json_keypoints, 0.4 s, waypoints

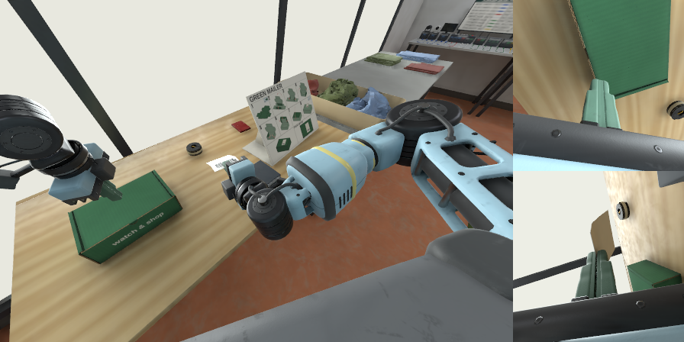R 525 -35 206, 94 26 -23, -22 -6 -97, 0. L 512 242 193, 17 0 -99, 99 1 17, 0. Base. Head -15 46. Camera 184 -22 528, 67 -19 -72, -27 -96 0
{"right": {"points": [412.7, -65.7, 234.5, 527.5, -34.1, 216.3, 522.9, -35.3, 196.6]}, "left": {"points": [492.1, 242.0, 311.0, 522.0, 242.3, 194.4, 502.2, 242.1, 191.0]}, "base": [0.0, 0.0, 0.000], "head": [-0.269, 0.799]}

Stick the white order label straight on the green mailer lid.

{"right": {"points": [413.5, -65.9, 234.4, 528.6, -34.1, 217.6, 523.3, -35.6, 194.9]}, "left": {"points": [492.6, 242.2, 310.7, 522.5, 242.5, 194.0, 502.8, 242.3, 190.7]}, "base": [29.6, 14.8, 0.140]}
